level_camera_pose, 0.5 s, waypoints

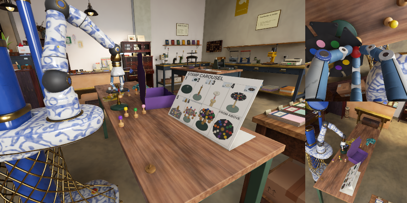R -235 211 936, 0 100 0, -37 0 -93, 16, tips 0 -17 147, 14 8 147, -14 8 146. Base. Camera 1191, -1 32 95, 100 4 0
R441553484500600500463500407016t500500500i500500500m500500500 B500500500

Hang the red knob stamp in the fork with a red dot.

R441554484500600500462500407021t500497500i501501500m497502500
